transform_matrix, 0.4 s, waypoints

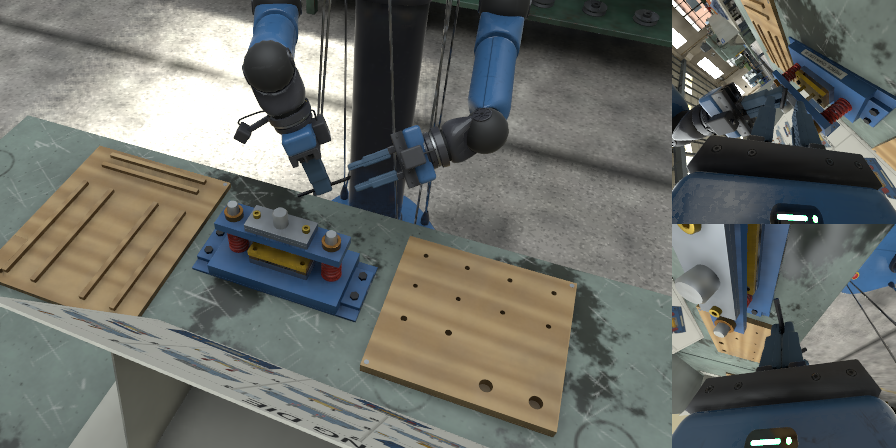R 435 -72 120, 14 37 -92, -95 -23 -23, 5. L 414 -12 128, 29 -90 -32, 59 43 -68, 26. Base. Camera 1143 49 842, -65 -9 -75, -14 99 1
right matrix: 0.295 -0.946 0.136 0.435 -0.900 -0.227 0.372 -0.072 -0.321 -0.232 -0.918 0.120; gripper: 0.005
left matrix: -0.753 0.589 0.294 0.414 -0.015 0.431 -0.902 -0.012 -0.658 -0.683 -0.316 0.128; gripper: 0.026
base: 0.000 0.000 0.000

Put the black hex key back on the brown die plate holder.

right matrix: 0.144 -0.977 0.154 0.441 -0.932 -0.082 0.352 -0.094 -0.332 -0.195 -0.923 0.167; gripper: 0.000
left matrix: -0.772 0.561 0.298 0.419 0.029 0.500 -0.865 0.008 -0.634 -0.660 -0.402 0.132; gripper: 0.050
